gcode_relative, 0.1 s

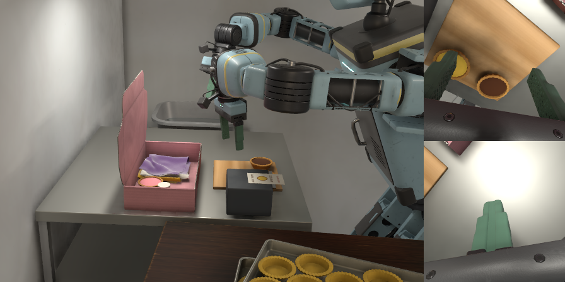R 546 -186 174, 25 34 -91, 82 -57 1, 0. L 474 69 117, -11 -5 -99, 40 -92 0, 84. Base. Camera 509 1333 580, 2 -94 -35, -100 -3 3

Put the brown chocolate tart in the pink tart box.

T2 G91 G1 X-11.2 Y-7.4 Z-3.4 A0.0 B0.2 C1.3 S83.7
